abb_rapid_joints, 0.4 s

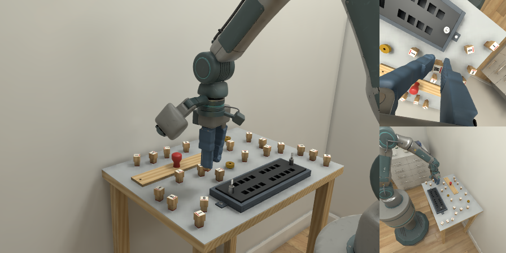R joints 4 21 118 2 40 -10, 492 -24 93, 1 2 -100, -8 100 2, 18. Torso joints 109. Camera -35 643 494, 63 -70 -34, -74 -67 2
MoveAbsJ [3.6,21.2,118.0,1.8,40.4,-9.9], vmax, fine, tool0;
g_MoveTo 18.5;
Set_torso [109.4];

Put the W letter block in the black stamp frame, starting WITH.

MoveAbsJ [9.1,18.4,123.1,0.9,39.4,-63.3], vmax, fine, tool0;
g_MoveTo 0.0;
